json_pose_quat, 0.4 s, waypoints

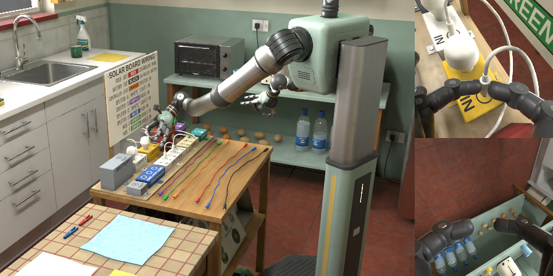R 473 -105 134, 55 -13 -82, 79 39 47, 20, tips 0 -20 129, 23 100 131, 0 18 131, -23 103 129. L 649 439 95, 3 80 -60, 100 -6 -4, 5, tips 0 13 129, 23 -78 145, 0 -10 132, -23 -77 145. Base. Camera -1089 1656 947, 69 -62 -37, -67 -74 1
{"right": {"position": [0.473, -0.105, 0.134], "rotation": [0.279, 0.542, 0.786, 0.107], "gripper": 0.020, "thumb": [0.000, -0.020, 0.129], "index": [0.023, 0.100, 0.131], "middle": [0.000, 0.018, 0.131], "ring": [-0.023, 0.103, 0.129]}, "left": {"position": [0.649, 0.439, 0.095], "rotation": [0.318, -0.660, -0.605, -0.312], "gripper": 0.005, "thumb": [0.000, 0.013, 0.129], "index": [0.023, -0.078, 0.145], "middle": [0.000, -0.010, 0.132], "ring": [-0.023, -0.077, 0.145]}, "base": [0.000, 0.000, 0.000]}

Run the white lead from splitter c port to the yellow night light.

{"right": {"index": [0.023, 0.103, 0.129]}, "left": {"position": [0.650, 0.441, 0.088], "rotation": [0.321, -0.661, -0.603, -0.311], "gripper": 0.000, "thumb": [0.000, 0.007, 0.126], "middle": [0.000, 0.002, 0.125], "ring": [-0.023, -0.078, 0.145]}}
